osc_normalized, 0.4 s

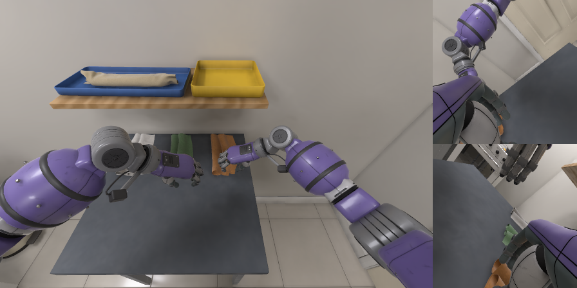R 542 -56 59, 19 21 -96, -5 98 21, 34, tips 15 22 124, 21 72 125, 4 72 125, -13 72 122. L 428 91 143, 21 1 -98, -17 98 -3, 34, tips 15 -22 124, 21 -71 125, 4 -71 125, -13 -72 122. Base. Head 0 45. Camera 166 0 561, 71 0 -70, 0 -100 0

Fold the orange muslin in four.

[0.124, 0.030, -0.077, 0.000, 0.000, 0.000, 0.28, 0.000, 0.000, 0.000, 0.000, 0.000, 0.000, 0.000, 0.000, 0.000, 0.000, 0.000, 0.000, 0.000, 0.000, 0.000, 0.000, 0.000, 0.000, 0.29, 0.000, 0.000, 0.000, 0.000, 0.000, 0.000, 0.000, 0.000, 0.000, 0.000, 0.000, 0.000, 0.000, 0.000, 0.000, 0.000, 0.000]
